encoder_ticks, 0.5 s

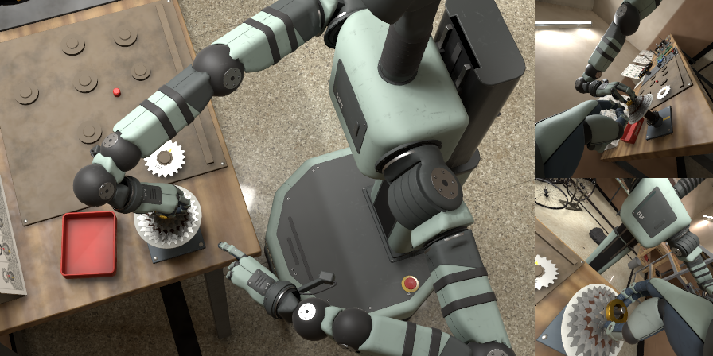R joints 104 -18 34 22 -10 -112 -125, 503 49 994, 0 0 -100, -98 18 1, 36, tips 14 16 104, 21 65 106, 5 66 105, -9 35 47. L joints 122 95 63 133 30 -15 -96, 406 208 998, 27 -39 -88, -50 72 -48, 0, tips 27 -65 79, 24 -93 102, 4 -34 54, -8 -32 49. Torso joints 697. Base. Camera 500 597 2453, -13 -35 -93, -95 31 1
3230,1838,2439,2304,1932,776,624,36,14,16,104,21,65,106,5,66,105,-9,35,47,3439,3127,2760,3566,2394,1876,957,0,27,-65,79,24,-93,102,4,-34,54,-8,-32,49,697,0,0,2048

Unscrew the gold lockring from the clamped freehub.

3231,1836,2437,2303,1933,777,627,44,14,12,104,20,68,105,5,69,105,-9,35,47,3439,3129,2760,3567,2395,1875,957,0,28,-66,80,24,-93,102,4,-34,54,-8,-32,50,697,0,0,2048
